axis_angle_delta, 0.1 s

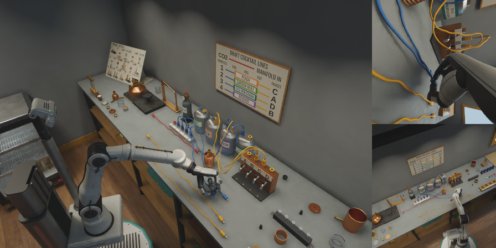R 734 -81 848, 14 -65 -75, 98 20 2, 3, tips 25 49 154, 26 83 157, 9 65 88, -14 62 79, -31 60 72. Base. Camera 461 -920 2029, 13 78 -61, 98 -21 -6

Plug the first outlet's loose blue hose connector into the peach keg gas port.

position: -1.0 1.6 2.6; rotation: 0.48 -0.53 -0.70 7.1; gripper: 0.0; thumb: 0.1 1.0 -0.4; index: 0.1 -1.1 -0.5; middle: 0.0 0.0 0.0; ring: 0.0 0.1 -0.1; little: 0.0 0.1 -0.1
